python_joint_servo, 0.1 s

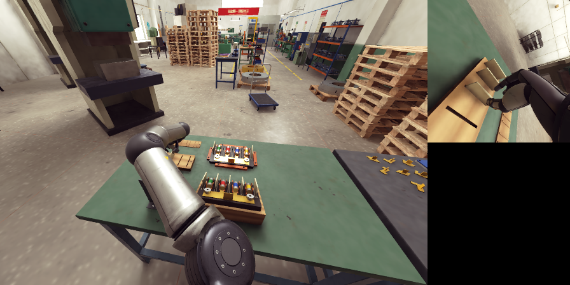R joints 112 31 -66 72 104 -61 -112, 404 -626 934, 3 -17 -98, 99 -9 5, 10, tips 12 23 105, 13 56 105, 5 36 62, -9 34 55. Torso joints 771. Base. Head -80 38. Camera 65 -88 1457, 14 -78 -62, -98 -17 0
arm.servo_j([1.958, 0.545, -1.147, 1.258, 1.818, -1.063, -1.949])
arm.gripper.move(0.010)
arm.move_thumb(0.012, 0.023, 0.105)
arm.move_index(0.013, 0.056, 0.105)
arm.move_middle(0.005, 0.036, 0.062)
arm.move_ring(-0.009, 0.034, 0.055)
torso.move(0.771)
base.move(0.000, 0.000, 0.000)
head.move(-1.396, 0.662)

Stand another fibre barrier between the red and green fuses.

arm.servo_j([1.915, 0.561, -1.106, 1.254, 1.856, -1.044, -1.988])
arm.gripper.move(0.011)
